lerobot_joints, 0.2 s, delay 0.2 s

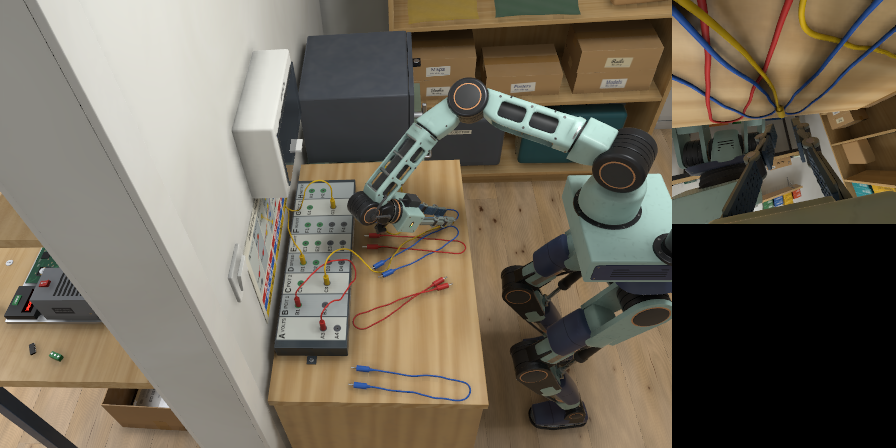R joints 31 78 52 81 120 -110 -170, 399 -104 810, -72 -40 -57, 48 -88 1, 28. Torso joints 328. Base. Camera 506 942 2005, 12 -65 -75, -99 -7 -10
{"j1.pos": 30.5, "j2.pos": 78.4, "j3.pos": 52.3, "j4.pos": 80.6, "j5.pos": 120.3, "j6.pos": -110.5, "j7.pos": -170.1, "grip.pos": 20, "t1.pos": 328.5, "forward.pos": 0.0, "left.pos": 0.0, "turn_left.pos": 0.0}

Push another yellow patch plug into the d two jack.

{"j1.pos": 30.8, "j2.pos": 80.8, "j3.pos": 51.2, "j4.pos": 78.4, "j5.pos": 120.4, "j6.pos": -109.3, "j7.pos": -169.4, "grip.pos": 20, "t1.pos": 328.5, "forward.pos": 0.0, "left.pos": 0.1, "turn_left.pos": 0.0}
